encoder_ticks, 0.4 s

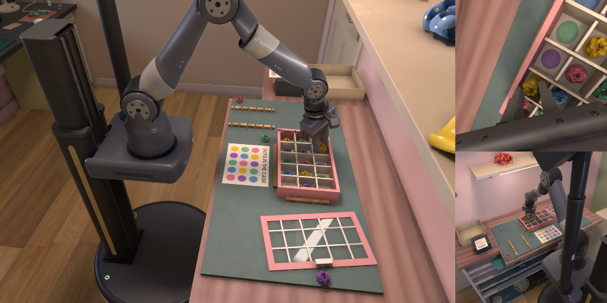R joints -3 43 82 1 39 47, 606 29 67, 27 3 -96, -68 -70 -21, 28. Torso joints 500. Base. Camera 391 -794 734, -8 75 -66, 99 10 0
2018,2539,2983,2065,2488,2583,28,500,0,0,2048

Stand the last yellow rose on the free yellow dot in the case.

2020,2549,2982,2064,2491,2581,26,500,0,0,2048
